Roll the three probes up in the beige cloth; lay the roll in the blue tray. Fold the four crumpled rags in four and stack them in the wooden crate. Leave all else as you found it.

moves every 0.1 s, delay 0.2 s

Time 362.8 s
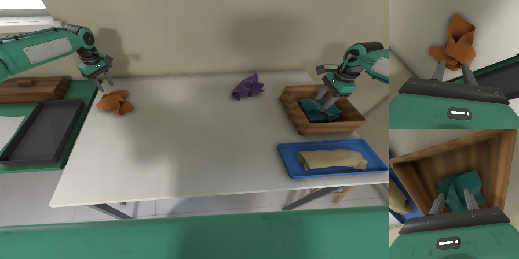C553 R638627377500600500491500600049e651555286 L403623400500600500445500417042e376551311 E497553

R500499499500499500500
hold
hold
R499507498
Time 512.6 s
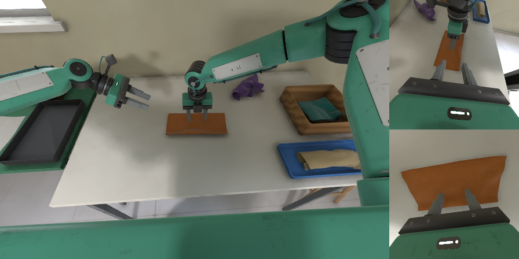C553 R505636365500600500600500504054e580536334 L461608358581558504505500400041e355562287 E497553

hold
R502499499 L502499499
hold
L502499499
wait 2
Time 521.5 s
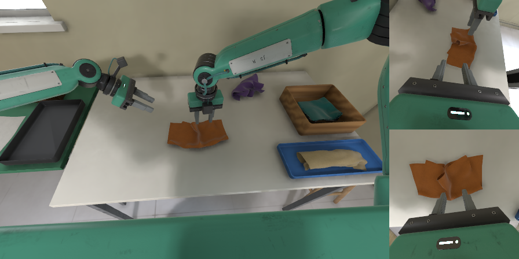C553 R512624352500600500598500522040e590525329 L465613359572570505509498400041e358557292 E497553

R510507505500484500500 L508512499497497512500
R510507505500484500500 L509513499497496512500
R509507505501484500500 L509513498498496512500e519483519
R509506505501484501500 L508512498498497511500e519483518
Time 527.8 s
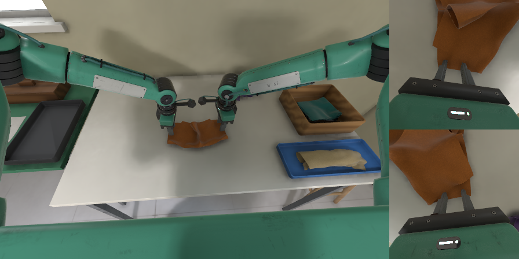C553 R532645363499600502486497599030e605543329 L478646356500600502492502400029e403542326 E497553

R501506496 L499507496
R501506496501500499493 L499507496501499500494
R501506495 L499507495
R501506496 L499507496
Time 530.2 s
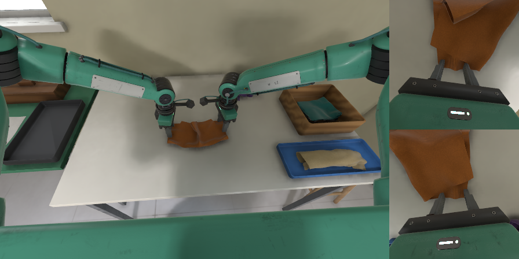C553 R533645364500600500476500597048e605544328 L477646355500600500491500400047e402542325 E497553

hold
hold
hold
R500504499500500500494 L499505499500500500494
hold
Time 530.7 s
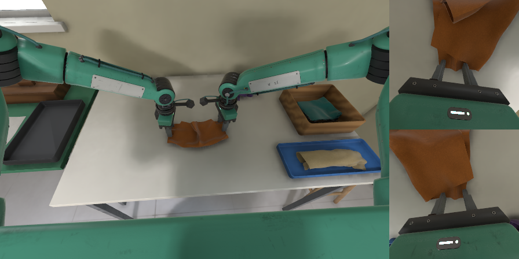C553 R533645364500600500476500597042e605544328 L476646355501600500490500400043e402542325 E497553

hold
hold
R501504499500500500494 L499505499500500501493
hold
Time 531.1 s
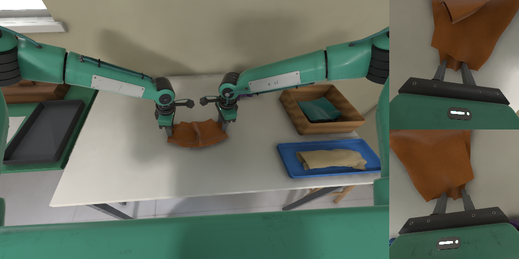C553 R533645364500600500476500597037e605544328 L476646355501600500490500400037e402542325 E497553

hold
hold
R501504499500500499494 L499505499500500500494
hold
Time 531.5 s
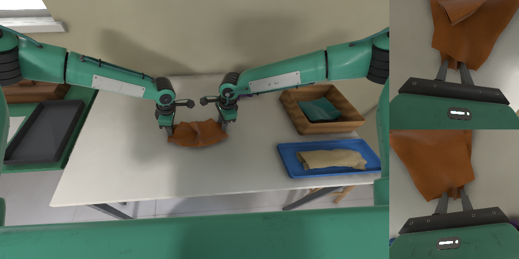C553 R533645364499600500476500597025e606544328 L477646355500600500490500400025e402542325 E497553

hold
hold
R501504499499501500494 L499505499500500500494
hold
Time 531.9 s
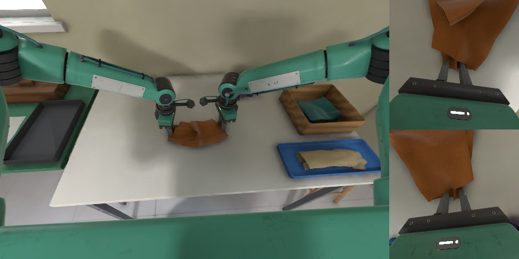C553 R533645364500600500476500597020e605544328 L477646355500600500490500400019e402542325 E497553

R500504499500500500500
hold
R501504499
hold
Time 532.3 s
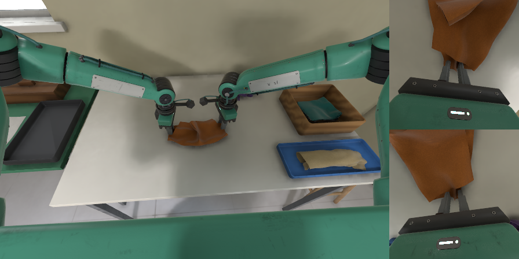C553 R533645364500600500476500597019e605544328 L477646355500600500490500400019e402542325 E497553

hold
hold
R501504499500500500494 L499505499500500500494
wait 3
R500504499500500500494 L499505499500500500494
hold
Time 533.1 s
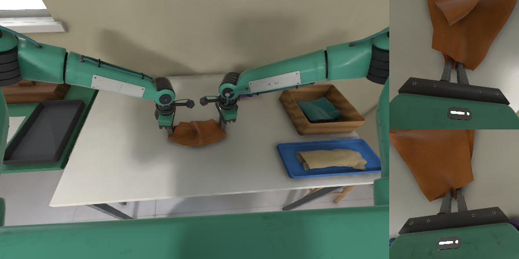C553 R533645364499600500476500597014e606544328 L477646355500600500490500401015e402542325 E497553

hold
hold
L499505499500499500495
L499504499500499500495
R501503499
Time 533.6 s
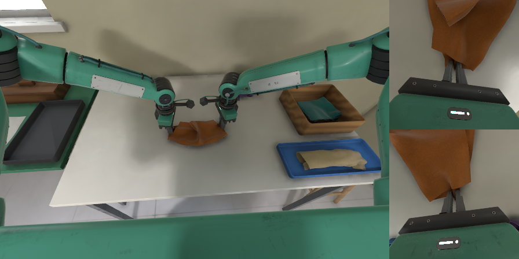C553 R533645364499600501476499597008e606544328 L477646355500600500490500401003e402542325 E497553

hold
hold
R501503499499501499495
hold
R500503499500500500500
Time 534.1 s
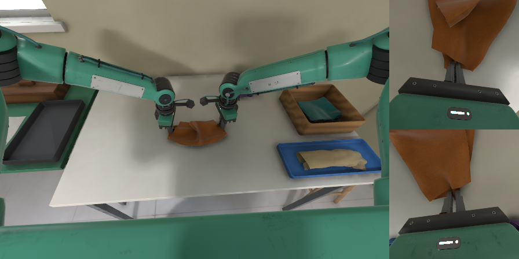C553 R533645364500600500476500597007e605544328 L477646355501600500490500400003e402542325 E497553

hold
hold
hold
R501492496500503500500 L499493500500498500500
R501481494500506500500 L499482500500497500500
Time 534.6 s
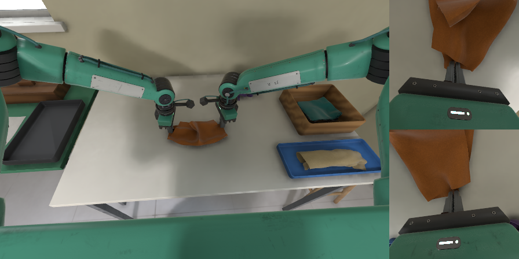C553 R533645364500600500476500597002e605544328 L476646355501600500490500400003e402542325 E497553

R501471493500507500500 L500472500500496500500e498484496
R501468492500506499500 L500468498500496500500
R501466491500505499500e504479493 L500465496500496500500
R501465491499505500500e505480492 L500464495500496500500
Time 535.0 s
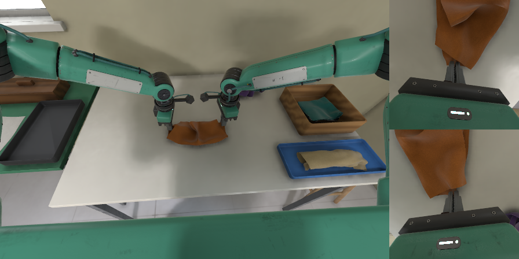C553 R533635361500600500485500599002e608538325 L476637355500600500496500400003e400536322 E497553

R501463490500505500500e506481491 L499462495500496500500
R501461490500505500500e507482490 L500461494500497500500
R501461489500504500500e506482490 L500460493500497500500
R501463490500503500500e506483490 L500463493500497500500
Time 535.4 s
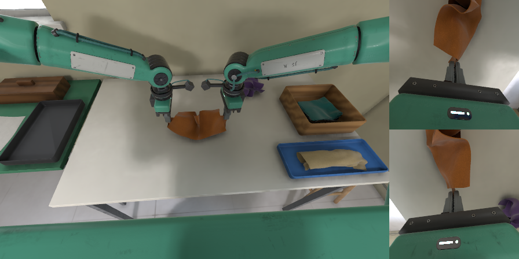C553 R534620357500600500492500600002e612529321 L476621353500600500501500400003e397527318 E497553

R500477493500502500500 L500477496
R500492497 L500492498499499500500
R500500500
hold
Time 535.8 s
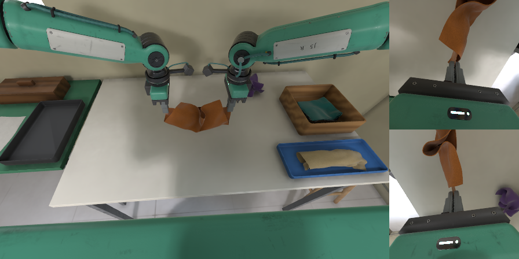C553 R534610355500600500495500600002e614524318 L476611352500600501504501400003e396522316 E497553

hold
hold
hold
hold
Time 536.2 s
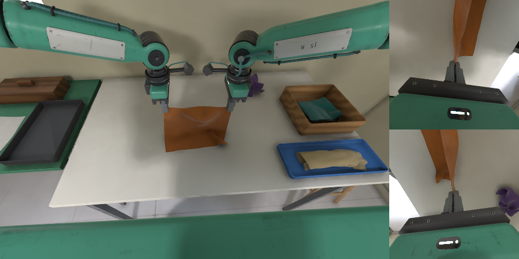C553 R534610354500600500495500600002e614524317 L476611352500600500504500400003e396522315 E497553

hold
hold
hold
hold
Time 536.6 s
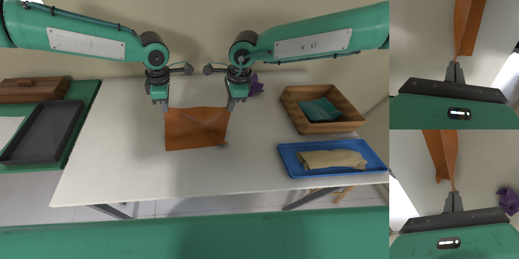C553 R534610355500600500495500600002e614524317 L476611352500600500504500400003e396522316 E497553

hold
hold
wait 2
R500483499 L499483499
R501467499 L498467499
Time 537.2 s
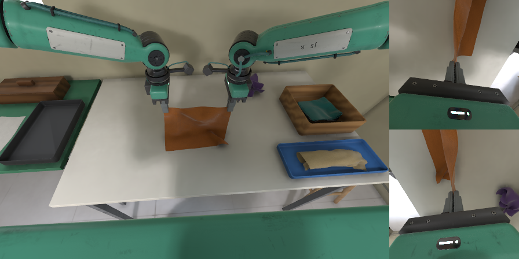C553 R534610355500600500495500600002e614524318 L476611352500600500504500400003e396522316 E497553

R501458499 L498459498e497482490
R501460498 L498460498e499482490
R502460499 L499460499
R502463500 L499463499
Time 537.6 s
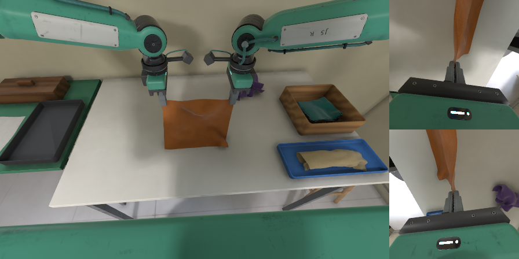C553 R534595355499600500495500600002e616518314 L476596352500600500504500400003e394515311 E497553

R501476500e498490496 L499476499
hold
hold
hold
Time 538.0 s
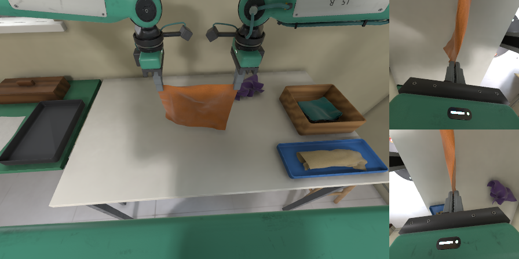C553 R535585355499600500495500600002e616514311 L475586352500600500504500400003e393512309 E497553

hold
hold
hold
hold
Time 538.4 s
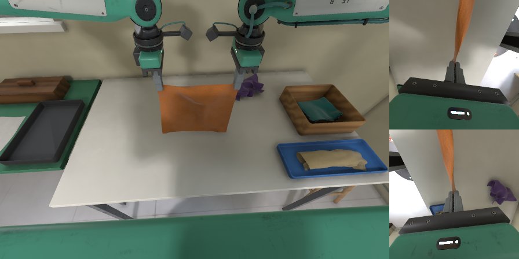C553 R535585355500600500495500600002e616514311 L475586352500600500504500400003e393512309 E497553

hold
hold
hold
hold
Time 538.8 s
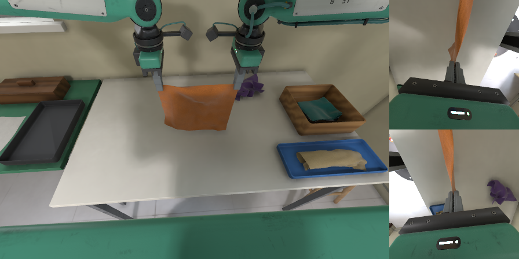C553 R535585355500600500495500600002e616514311 L475586352500600500504500400003e394512309 E497553

hold
hold
hold
hold
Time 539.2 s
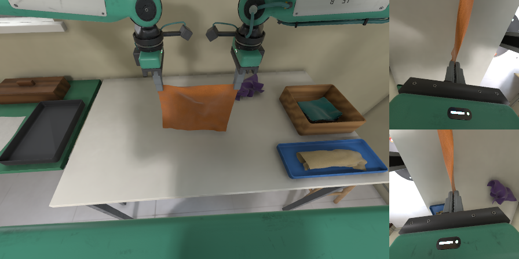C553 R535585355500600500495500600002e616514311 L475586352500600500504500400003e394512309 E497553

hold
hold
hold
R499506502 L499506502
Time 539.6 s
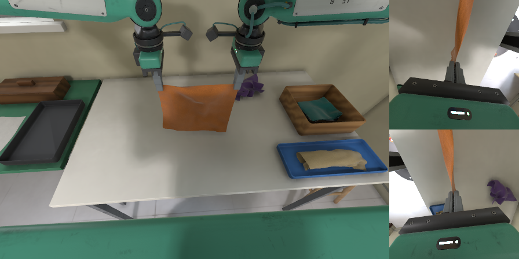C553 R535585355500600500495500600002e616514311 L475586352500600500504500400003e394512309 E497553

R498514506 L498514506
R498519510 L497519510
R498520513 L497520513e505510508
R498520516 L497520516
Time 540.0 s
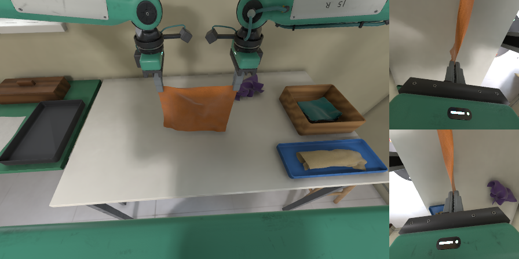C553 R535589357500600500495500600002e615517314 L475590354500600500504500400003e394515311 E497553

R498522519 L497522519
R497524522 L497524523
R497526525e484514515 L497526526
R497526528 L497526528
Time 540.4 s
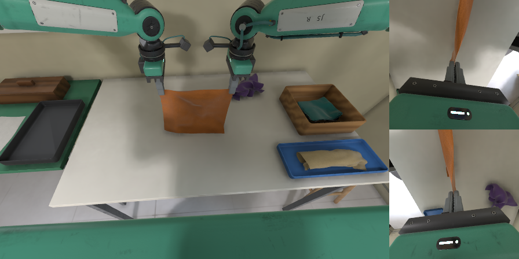C553 R534600366500600500495500600002e611522319 L474601363500600499504499400003e396520315 E497553

R497526528 L497526528e513520514
R497526529 L497525529e515519514
R498526530 L497526530e516521514
R498526530 L497526530
